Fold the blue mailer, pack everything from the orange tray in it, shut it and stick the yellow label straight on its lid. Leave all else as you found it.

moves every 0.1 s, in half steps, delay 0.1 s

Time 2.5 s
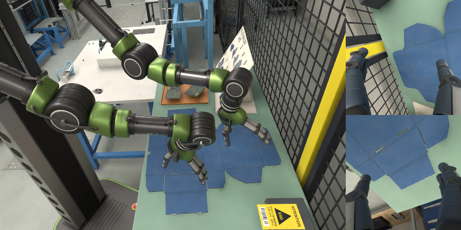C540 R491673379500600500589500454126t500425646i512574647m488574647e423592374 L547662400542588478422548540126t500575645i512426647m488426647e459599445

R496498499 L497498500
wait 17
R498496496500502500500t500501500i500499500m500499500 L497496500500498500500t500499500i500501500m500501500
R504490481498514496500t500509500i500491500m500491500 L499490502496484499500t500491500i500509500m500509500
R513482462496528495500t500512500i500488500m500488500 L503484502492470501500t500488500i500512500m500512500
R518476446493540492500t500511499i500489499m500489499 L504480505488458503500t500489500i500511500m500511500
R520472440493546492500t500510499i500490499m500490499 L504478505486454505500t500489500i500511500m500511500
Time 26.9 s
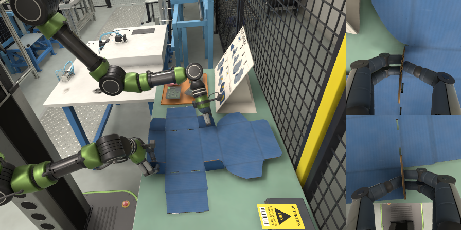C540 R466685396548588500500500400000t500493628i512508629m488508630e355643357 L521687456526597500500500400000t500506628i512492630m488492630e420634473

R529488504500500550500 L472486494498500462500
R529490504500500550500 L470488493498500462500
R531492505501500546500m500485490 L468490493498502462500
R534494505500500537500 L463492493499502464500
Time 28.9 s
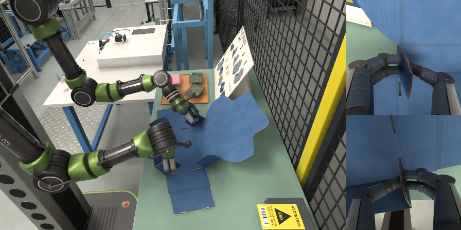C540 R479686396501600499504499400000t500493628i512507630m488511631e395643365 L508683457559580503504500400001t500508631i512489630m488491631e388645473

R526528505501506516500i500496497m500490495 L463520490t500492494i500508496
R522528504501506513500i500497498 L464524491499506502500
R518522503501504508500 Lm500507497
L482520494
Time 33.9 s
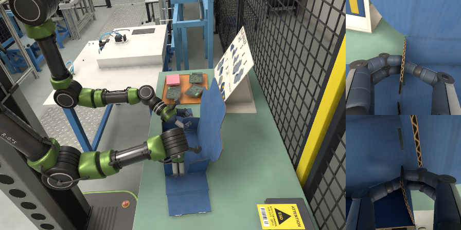C540 R486692397499600500500500400000t500495627i512508629m488512631e402641366 L502686455584554500500500400000t500506628i512491628m488492632e370645473

L481520496500500510500
L488516496500500507500
hold
hold
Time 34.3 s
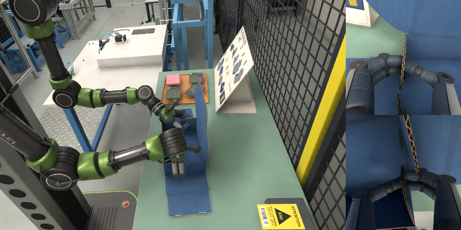C540 R486692397500600500500500400000t500495627i512508629m488512631e401642366 L500688455582557500500500400000t500506628i512491628m488492632e369645473

hold
L497514498499498502500t500489493i500511495m500514489
L497518498500494500500t500492496i500509497m500512491
L498522499500490500500t500494497i500507498m500511492
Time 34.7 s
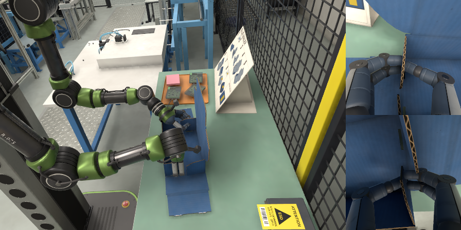C540 R486692397500600500500500400000t500495627i512508629m488512631e401642366 L500688454582557501501500400000t500506629i512491628m488492632e368645473

L500524497500490500500t500495498i500506499m500510493
L501526498t500496498i500505499m500509493
L503528500t500496499m500508494
L503532500500498500500t500493496i500503500m500506497
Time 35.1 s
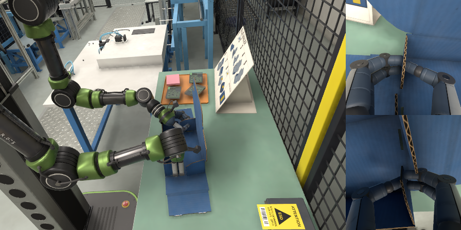C540 R486692397500600500500500400000t500495627i512508629m488512631e401642366 L499689454582557504505500400000t500507629i512492628m488492631e368645473

L503534500t500493496m500505497
Lt500494496i500502500
hold
Lt500495497
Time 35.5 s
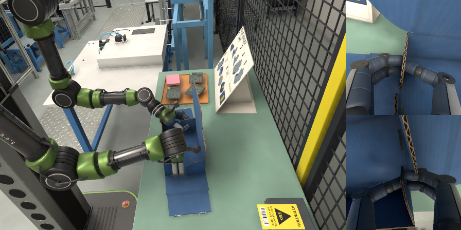C540 R486692397500600500500500400000t500495627i512508629m488512631e401642366 L499689455580559505506500400000t500507628i512492629m488492630e369645473

Lm500505498
hold
Rt500515489i500487492 Lt500495498
Lt500493497i500504499m500507497
R499514502 L501522498t500488492i500508496m500511494
L500518497t500483487i500512493m500515491
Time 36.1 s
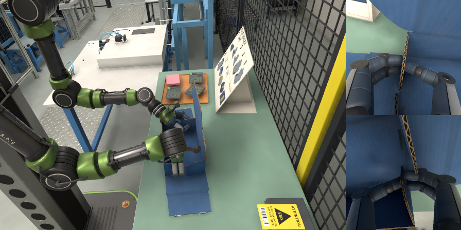C540 R486692397500600500500500400000t500495627i512508629m488512631e401642366 L499690455580560505506500400000t500507628i512492629m488491631e369645473

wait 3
R499512502t500511492i500490494m500486493
R499508502t500504497i500496498m500495498
R499506502t500499500i500501500m500501500
R499502502t500498500i500502500m500502500
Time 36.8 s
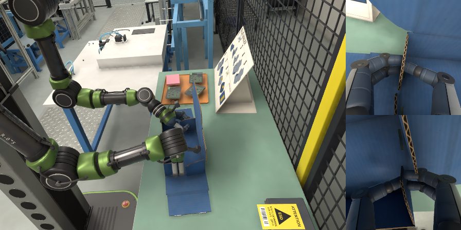C540 R486692397500600500500500400000t500494627i512508629m488512631e401642366 L499690455580560505506500400000t500506628i512492629m488491630e369645473

R499500502t500497500i500504500m500503500
R499496502t500496500i500504500m500504500
Rt500485501i500512501m500512500
Rt500478502i500519501m500518501
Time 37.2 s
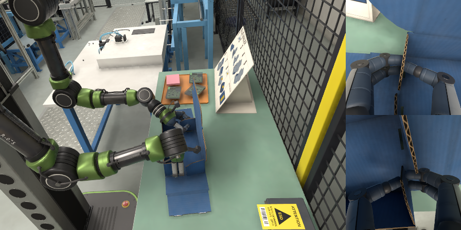C540 R486692397500600501500501400007t500490627i512512629m488516631e401642366 L499690455580560505506500400000t500506628i512492629m488491630e369645473

Rt500480502i500518501m500514500
hold
R500500500
hold
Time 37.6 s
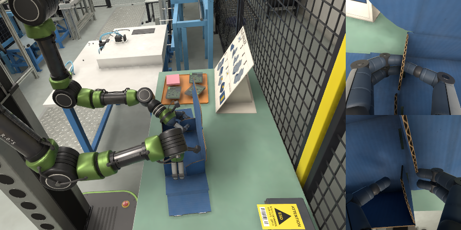C540 R486691397500600501500501400046t500468629i512531630m488531631e401642366 L499690455580560505506500400000t500506628i512492629m488491630e369645473

hold
hold
hold
R503502500
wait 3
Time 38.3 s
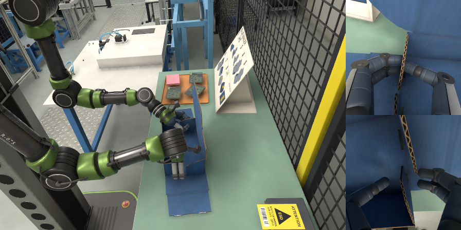C540 R486691397500600501500501400048t500467629i512532630m488532631e401642366 L499690455580560505506500400000t500506628i512492629m488491630e369645473

hold
R499498484
R498496466
R497496453
R498488449
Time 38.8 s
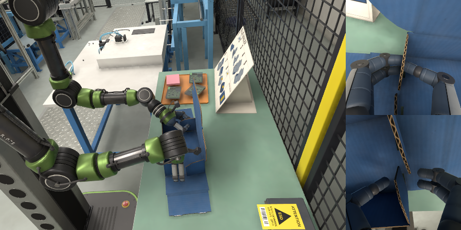C540 R486691394500600501500501400048t500467629i512532630m488532631e401642366 L499690455580560505506500400000t500506628i512492629m488491630e369645473

R498460459501500498500
R498428469504498495500
R503414470512494484500
R507420460519492474500
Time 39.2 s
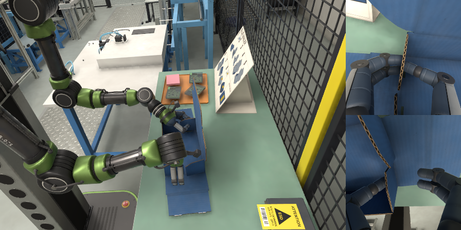C540 R485684387502600502500502400049t500466630i512532630m488532631e400642364 L500690455580560505506500400000t500506628i512492629m488491630e369645473

R510440450525490466500
R512454444527488463500
R514468441530488463500 L500518500497500490500
R513478435532488464500 L500516500493500490500
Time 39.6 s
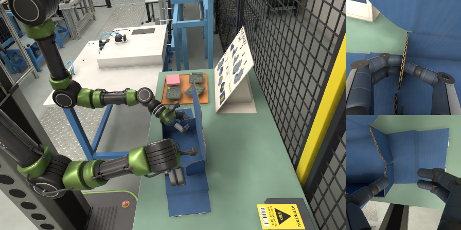C540 R487674380519597516507515401048t500467629i512532630m488532631e395643361 L500690455580560505506500400000t500506628i512492629m488491630e369645473

R513494425534486468500 L500516500490500490500
R510514413534486471500 L502514501490500490500
R506536398538484476500 L502514501490502490500
R505552392539484481500 L502514501490502490500
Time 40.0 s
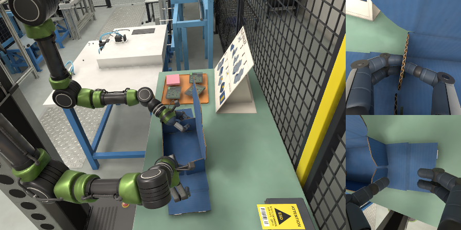C540 R489674368533587535519530407048t500467629i512532630m488532631e393644357 L500690455580560503507496400000t500506628i512492629m488491630e369645473

R503542418529488487500
R501526451 L500514500494500491500
L500514500
hold
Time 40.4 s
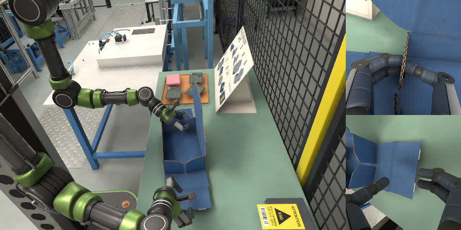C540 R490680356537578550527543414048t500467629i512532630m488532631e397642351 L500690455580560501507492401000t500506628i512492629m488491630e368645473

R499500502500500500500
hold
hold
R499532504506498509500
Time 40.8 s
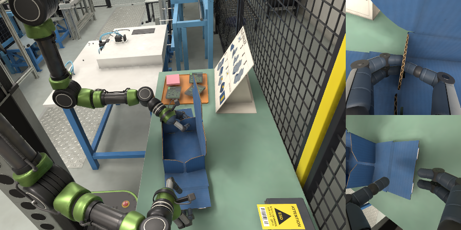C540 R490680356537578551527543414048t500467629i512532630m488532631e397642351 L500690455580560501507492401000t500506628i512492629m488491630e368645473

R500560510511494518500
R500572520513494522500
R499562529511494523500
R498538540507496518500
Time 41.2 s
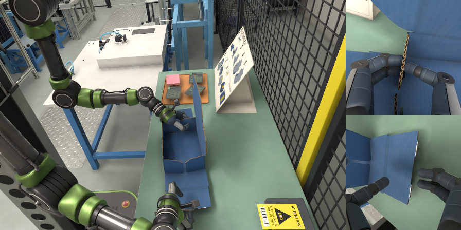C540 R490688358529578556525550417048t500467629i512532630m488532631e401641349 L500690455580560501507492401000t500506628i512492629m488491630e368645473

R496514549502498511500
R498480550493502502500 L500516497506502492500
R496448552482506497500 L499516494513502492500
R498422553474510495500 L500516493519502494500
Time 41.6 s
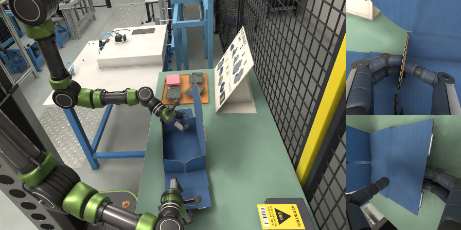C540 R489690365524579556523552417048t500467629i512532630m488532631e402641351 L500690455580560502507494400000t500506628i512492629m488491630e368645473

R497410558469512495500 L500516493520502493500
R497408565469512495500 L500514493515502493500
R497412572471512496500
R497422582472510497500i500498500 Lt500486489i500515491
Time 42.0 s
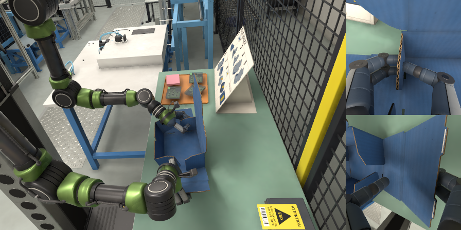C540 R489676374529587540519536409049t500467629i512534631m488532631e395643356 L500690455582557507507503400000t500505627i512490630m488492629e368645473

R497432592474510498500
R495446601478508499500 L496514495
R494458600482506497500i500496499
R495472574490504497500
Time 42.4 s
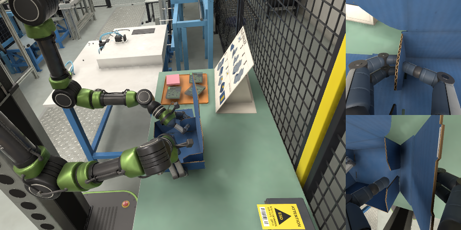C540 R489667385531591527514524404049t500467629i512534631m488532631e392644361 L500690454582557507506504400000t500504626i512490629m488492630e368645473

R495484536 L498512496501500498500
R499498477506498499500i500497499
R501508424514496501500 L498512496
R505516389517494500500
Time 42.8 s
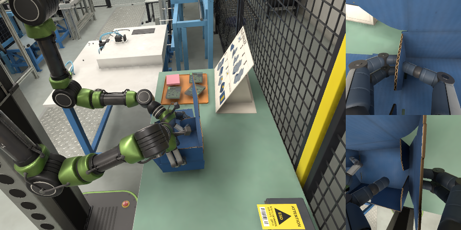C540 R489664392532592524513520403048t500467629i512532630m488532631e392644362 L500690454582557508506504400000t500504626i512490629m488492630e368645473

R507522373518492499500
R505528372516492495500i500499500
R505536372515494493500
R510540376513494489500i500501501
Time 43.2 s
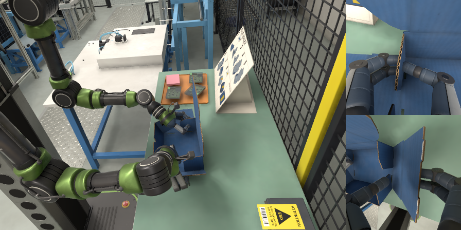C540 R490667375532589533517529406047t500467629i512530630m488532631e393644358 L500690454581557508506504400000t500504626i512490629m488492630e368645473

R519544380514494488500
R535550389518492486500i500502500
R547560403523490485500i500501500
R544580433530486490500 Lt500486491
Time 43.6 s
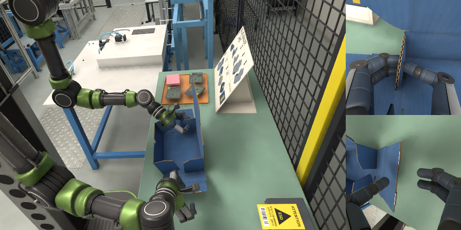C540 R492674356536583542523536409048t500467629i512531631m488532631e398642352 L500690454581557508506505400000t500505626i512491629m488492630e368645473

R531594465531486495500
R516576489524488498500
hold
hold
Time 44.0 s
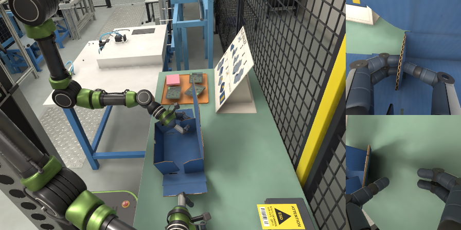C540 R499687348535573559532550419048t500467629i512532631m488532631e410636342 L500690454581557508507505400000t500505627i512491629m488492630e368645473

R498504503
hold
hold
hold
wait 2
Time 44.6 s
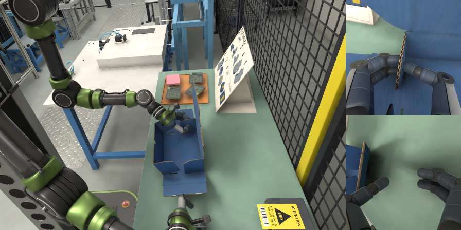C540 R498689348535572560532550420048t500467629i512532631m488532631e412635341 L500690454581557508507505400000t500505627i512491629m488492630e368645473

R499498504
hold
hold
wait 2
R458488496490506500500t500509500i500492500m500492500
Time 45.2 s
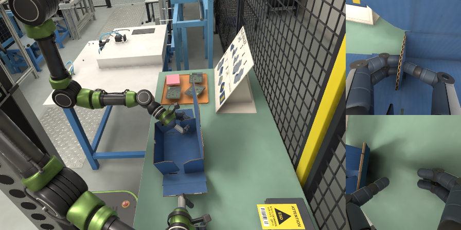C540 R498689348535572560532550420048t500467629i512532631m488532631e412636342 L500690454581557508507505400000t500505627i512491629m488492630e368645473

R416474493481512499500t500512500i500488500m500488500 L498512499
R377464491474518498500t500512500i500488500m500488500 L498512496
R365458497471520499500t500512500i500488500m500488500 L498512496i500513493m500516491
R368456517469520502500t500503499i500498499m500498499
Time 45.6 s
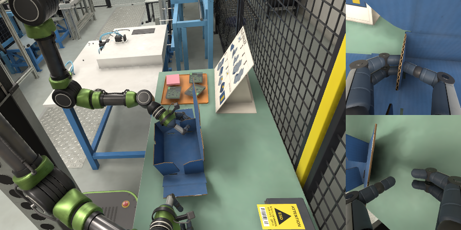C540 R486685347539578550527542413024t500479629i512520631m488520631e399641347 L500690454581557508507505400000t500505627i512491629m488491630e368645473

R382454545468518503500t500509495i500493497m500493497
R409454580470516507500t500501499i500499499m500499499
R435456609473512510500t500507497i500494498m500493498
R456462627477512511500t500500503i500499502m500499502
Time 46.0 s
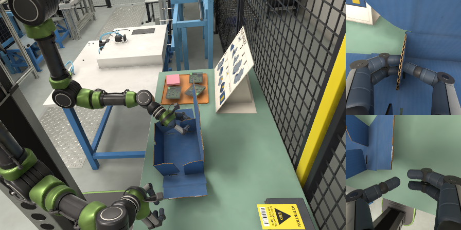C540 R469679354541586531517527405012t500486627i512515629m488515629e377646361 L500690453581557508507505400000t500505627i512491629m488491630e368645473

R467470635481510506500t500503500i500498500m500498500
R470484639484508498500t500509495i500492497m500493497
R471496640487508491500t500498502i500500501m500500501
R468510641490506483500
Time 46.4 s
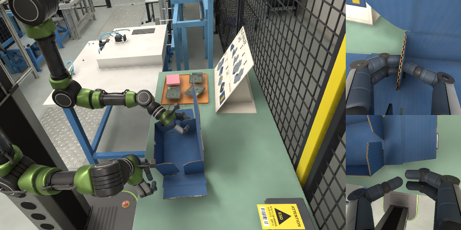C540 R463674375540590519511516402000t500492625i512509628m488510628e363645365 L500690453581558508507505400000t500505627i512491629m488491630e368645473

R470520639492506477500t500494504
R468528638493504472500
R469532636494504471500
R472538636495504469500
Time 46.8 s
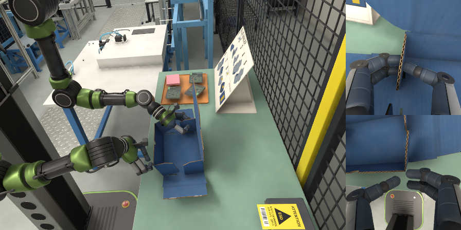C540 R459677397550586512508509401009t500486629i512513631m488513631e350642359 L500690453581557508507505400000t500505627i512491629m488491630e368645473

R477546635494504468500
R487560629495504464500
R497566622497504463500
R509550589499502472500
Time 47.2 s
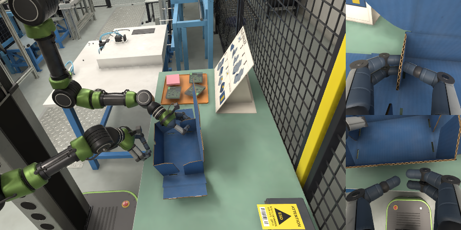C540 R457685417564576506506503400010t500486629i512513631m488513631e350641347 L500690453581558508507505400000t500505627i512491629m488491630e368645473

R520524554
R527502525 Lm500516490
R530492510
R534490505
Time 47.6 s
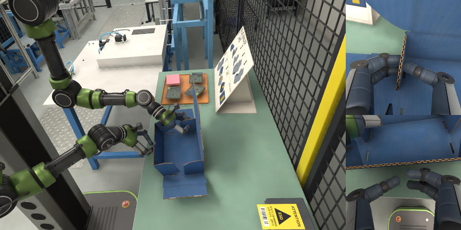C540 R460688426572570505505502400010t500486629i512513631m488513631e358643346 L500690453581557508507505400000t500505627i512491629m488491630e368645473

R534490501
R538492503
R538492503
R530496503
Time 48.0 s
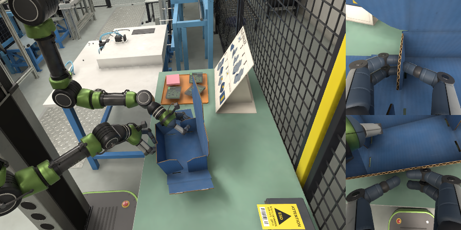C540 R464687426571570506506502400010t500486629i512513630m488513631e359643349 L500690454582557509507504400000t500505627i512490629m488492630e368645473

hold
Li500516491
Ri500500503
hold
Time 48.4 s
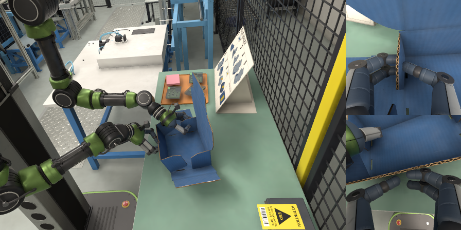C540 R466687426571570505505502400010t500486629i512513629m488513631e361644351 L501690454582556509509504400000t500505627i512489630m488492630e369645473

Ri500500504
hold
R502498504
R496498505 L492512494500506503500
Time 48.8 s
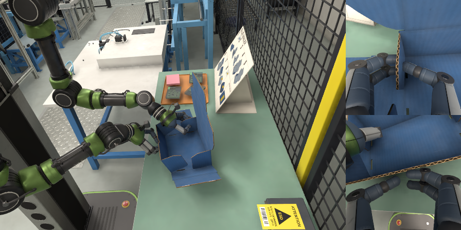C540 R467687426572570505505502400010t500486629i512513630m488513631e361644351 L501690454582556510509504400000t500505627i512489630m488492630e369645473

R492498504 L492512494499506512500
R489498502 L492512494498506523500
L492512494498506533500
L492512494497504538500
